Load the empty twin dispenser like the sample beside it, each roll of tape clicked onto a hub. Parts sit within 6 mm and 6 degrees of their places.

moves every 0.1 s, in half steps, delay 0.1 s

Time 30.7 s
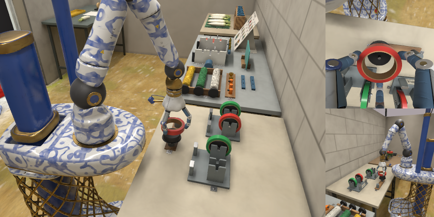C533 R509653455500600500560500580090t500446646i546527646m455526646e470520442

hold
hold
R496512501
R492526501498500500500
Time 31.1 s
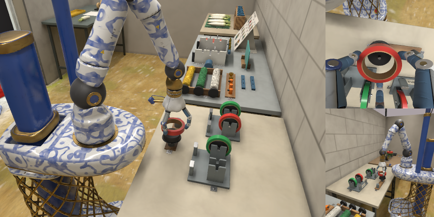C533 R509654455500600500560500580090t500446646i546527646m455526646e471520442

R494536501
R498536500
R498534500
R498532500
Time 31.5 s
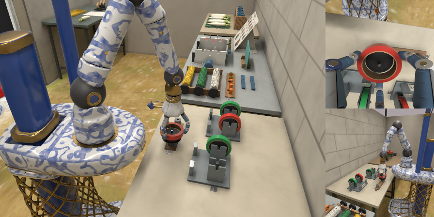C533 R508661456500600499560501580090t500446646i546527646m455526646e477524446

R498528500
R500528500i453470479
R500526500
R500530500i452472480
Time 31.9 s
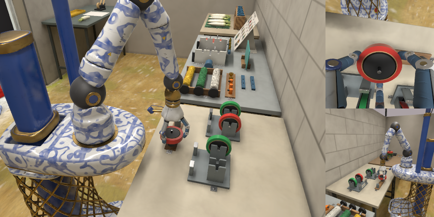C533 R508665456500600499560501580090t500445646i546527646m455526646e481527447

R500530500
R500526498
R500516498
R500504500
R500496500e491496506
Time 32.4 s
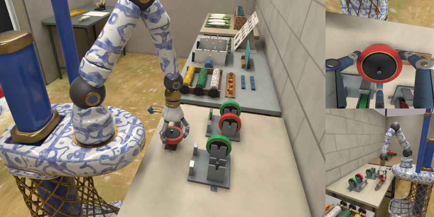C533 R508665456500600499560501580090t500445646i546527646m455526646e480527447

R500488500
R500488500
R498492498
hold
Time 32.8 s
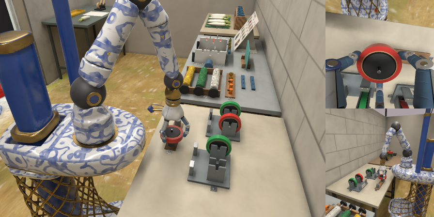C533 R508664456500600499560501580090t500445646i546527646m455525646e478526447

R500498500
hold
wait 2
R500506500t500521498i474485495m526485495
R500512500t500501500i500500501m500500501
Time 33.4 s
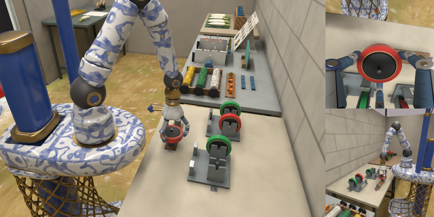C533 R508663456500600499560501580090t500445646i546527646m455526646e479526447

Rt500499500i501500500
Rt500498500i501500500m499500500
Rt500499500i501500500m499500500
Rt500498500i501501500m499501500
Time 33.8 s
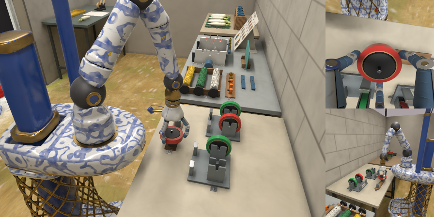C533 R508665456500600499560501580096t500442646i548528646m453527647e480526448

R498496502491500496500t500493500i507504500m492505499
R497488507482500491500i506503500
R492482514469500487500t500497501m495503500
R491482516460500483500i501500500
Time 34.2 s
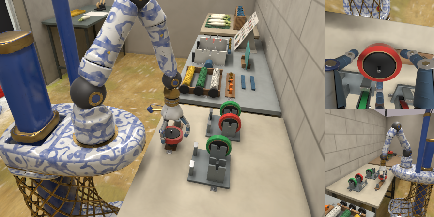C533 R508663456504599491560505580109t500436646i554531646m446531646e471527458

R490486522454500480500
R490494524451500479500t500507500i497498500m503498500
R491502526449500477500t500513500i492495500m508495500
R489506528449498477500i489494500m511494500
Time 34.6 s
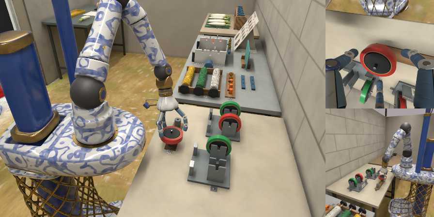C533 R506661459516590459562522575105t500441647i553530646m447530646e451538483

R489510528451498477500t500507500i489494500m511494500
R489514527451500477500t500503500i489494500m511494500
R488514525451500479500t500503500i489494500m511494500
R488514525451500479500t500505500i491495500m509495500
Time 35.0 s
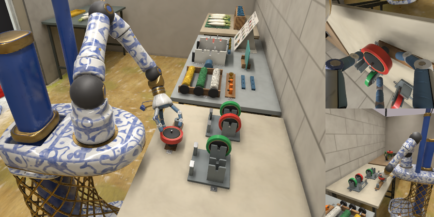C533 R504662464530566431567538564078t500450647i539523646m461523646e435560499

R488514525454500480500t500509500i496498500m504498500e472606538
R490514520458500481500t500504499i496498499m504498499e497590527
R493510516469500485500t500515497i481489494m520489494e501564516
R496506509480500491500t500504500i499499500m501499500
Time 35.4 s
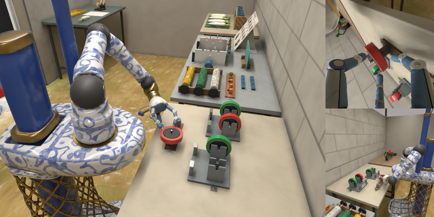C533 R502664469537536414573547551061t500458646i532519646m468519646e432579505

R499504504489500496500i502501501m498501501
R500502500t500498502i509505503m491505503
hold
Rt500501500
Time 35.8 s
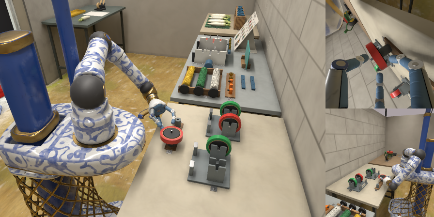C533 R502664469538529412574548547056t500462647i531518646m469518646e432582506

hold
hold
R504500489t500505500i496497500m505497500
R507500480
R510500476t500505500i495497500m505497500
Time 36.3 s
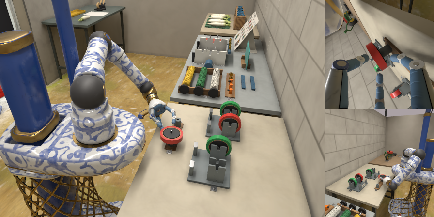C533 R502664468538529412574548547053t500466647i530517647m470517647e432582506

R510502476t500505500i495498500m505497500
R509502480t500505500i495498500m505497500
R505502485t500505500i495497500m505497500
R502502491t500505500i496497500m501499500
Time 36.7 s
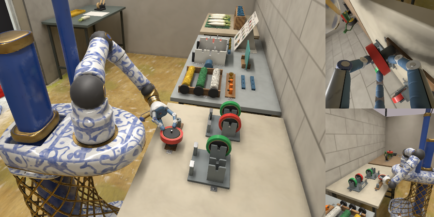C533 R504664464538529412574548547041t500472647i525515647m475514647e433582506

R501502496t500501500i496497500
Rt500501500i499499500m502498499
Rt500506498i494496497m509494497
Ri493496497m510494497
hold
Rt500507498i493496497m511494496
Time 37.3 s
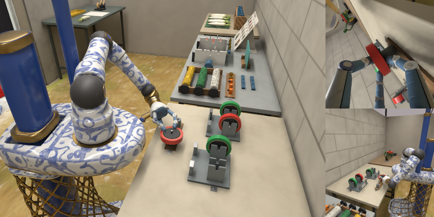C533 R504664463538529412574548547037t500474647i522512647m475515647e433582506

R499502496500500500500i492496496m512493495
R500502498493500497500t500508497i490495496m513492495
R498500500487500494500t500509497i489494496m514491495
R496498503480500491500t500509496i488493495m514491494
R497496507476500490500t500509497i487490494m510498497
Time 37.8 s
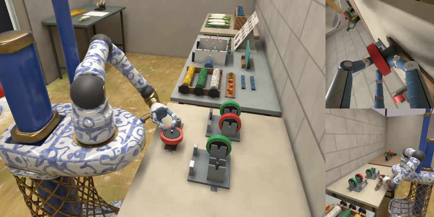C533 R504664463539519410576549543028t500478645i521514646m482507644e432588506

R499486506480502491500t500506498i488490494m505504499
R499476504487502494500i488489494
R498474500493500495500m504505500
R500476500i488488494m505505500e502488500
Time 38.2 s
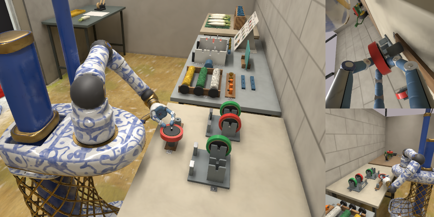C533 R504660464539508408578550538027t500479645i521513646m483507644e431591507

R500486500e502490500
R500494500498500500500i488492495m507498497e502494500
Rt500507497i486492494m508497496
Rt500508497i485491493m510497495
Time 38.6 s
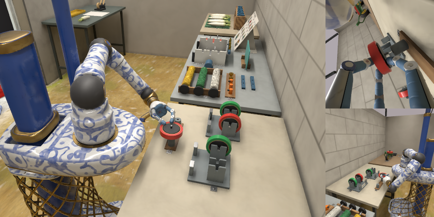C533 R504658464539507408578550537026t500479645i521513646m483506644e431590507

R502498498t500508496i485489492m511498495
R505486493504502499500
R512472486512504500500
R525462471525508502500
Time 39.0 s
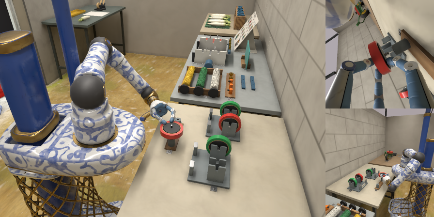C533 R505655463538510408579548538025t500480645i520513646m484505644e432586506

R536456455535512504500m510500496
R546454441545516504500
R551454434552516505500
R554454429556518504500
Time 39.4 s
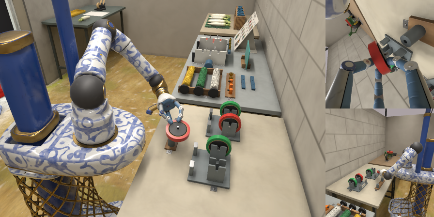C533 R513647452528540413582538543025t500480645i520513646m484505644e442562500

R554458427556518504500
R554460427554518504500i486488493
R554462427554518504500m511501496
R554464427554518504500
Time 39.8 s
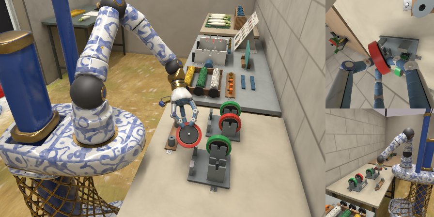C533 R524640437516572433587522544025t500480645i521513646m484505644e457537480

R554466427554518504500
R553468425554516504500
R553470423554516504500
R553474423554518504500
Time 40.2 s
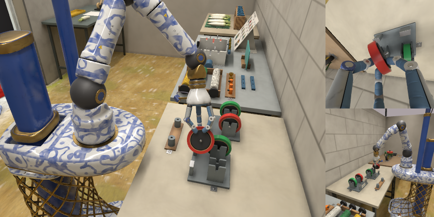C533 R535634423506593465592509539025t500480645i521513646m484506644e470523452

R553478425553518502500
R548484430549516503500e552504419
R541492437543514502500m511502496
R529506458531510500500
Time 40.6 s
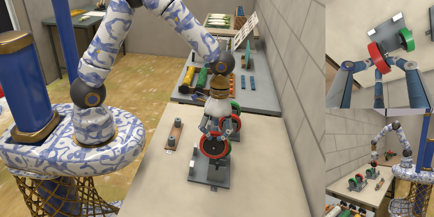C533 R545631410502600499596499529025t500480645i521513646m484506644e480523434

R516514475518506501500i484490492m509498495
hold
R502504498
hold
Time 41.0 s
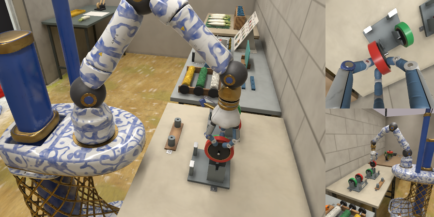C533 R547633407502600507597496526025t500480645i520513646m484504643e485525430

hold
Rm509501497
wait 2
R500510502502496500500i486488493
R502526502504492499500
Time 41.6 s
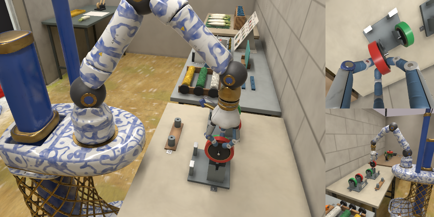C533 R547634407502600507596496527024t500480645i520514646m484504643e485526430

R504542501504492499500m510502497
R502554502
R500554500
R498548500
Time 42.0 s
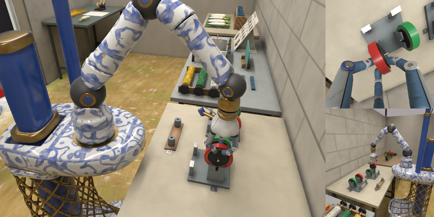C533 R548644407502600509595496530024t500480645i521513646m485504643e491530429

R498540500
R500534500
R500528498
R498524500i486487492m509502496
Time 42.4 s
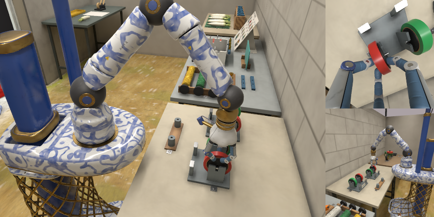C533 R548652407502600509595496530024t500480645i521513646m485504643e495533428

R498514502
R500504500
Rm509503497
hold
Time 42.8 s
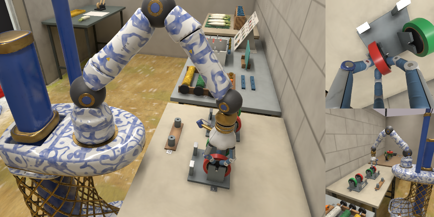C533 R548654407502600509595495530024t500480644i521513646m485504643e495534427

hold
Rt500504499i492493497m504501499
R500500500t500499500i499500500m500499500
Ri501500500m499501500
R500498500i500499500m500501500
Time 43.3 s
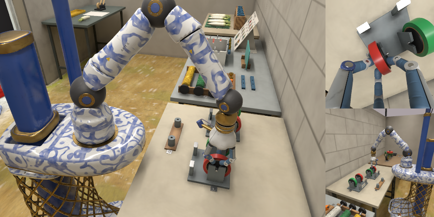C533 R548654407502600509595495530027t500479645i522514646m484504643e495534427

R500484500i500499500m499501500
R500464500t500499500i501500500m499501500
R500442500t500492500i506503499m491507501e472476511
R500426500t500484501i511506500m485512503
